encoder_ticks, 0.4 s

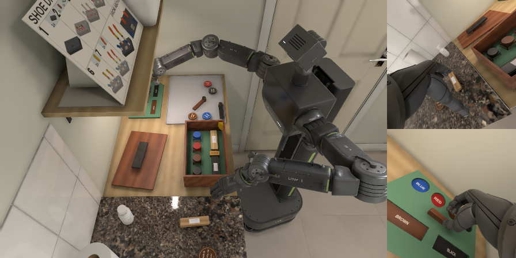R joints 99 52 -122 56 93 -38 26, 658 -483 58, 0 0 -100, 96 -29 0, 21, tips 12 22 104, 20 56 106, 5 56 105, -8 34 55, -18 33 50. L joints -15 118 17 124 91 -43 36, 468 284 191, 0 0 -100, -97 25 0, 81, tips 13 10 103, 18 -89 104, 3 -90 105, -11 -90 102, -24 -88 86. Torso joints 733. Base. Camera 680 666 1088, -16 -61 -78, -96 29 -3
3179,2640,656,2688,3107,1615,2346,21,12,22,104,20,56,106,5,56,105,-8,34,55,-18,33,50,1876,3389,2241,3457,3089,1559,2455,81,13,10,103,18,-89,104,3,-90,105,-11,-90,102,-24,-88,86,733,0,0,2048

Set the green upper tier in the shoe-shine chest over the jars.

3132,2631,662,2672,3101,1652,2354,12,12,27,104,20,50,106,5,51,105,-9,34,55,-18,33,50,1876,3389,2241,3457,3089,1559,2455,81,13,10,103,18,-89,104,3,-90,105,-11,-90,102,-24,-88,86,733,0,0,2048
